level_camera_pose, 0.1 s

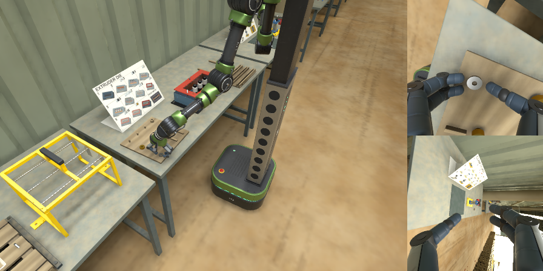R 446 600 2019, 11 34 93, 4 -94 34, 50, tips 0 -34 145, 12 33 147, -12 33 146. L -226 983 892, 0 100 0, -98 0 20, 34, tips 0 26 129, 12 -25 130, -12 -25 131. Base. Camera 1846, 1 68 73, 100 -1 0
R612650755511534593504406534050t500500500i500500500m500500500 L443746473500600500402500520034t500500500i500500500m500500500 B500500500

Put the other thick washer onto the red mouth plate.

R612650755511534593504406534051 L444746473500600500402500520032t500498500i500502500m500502499
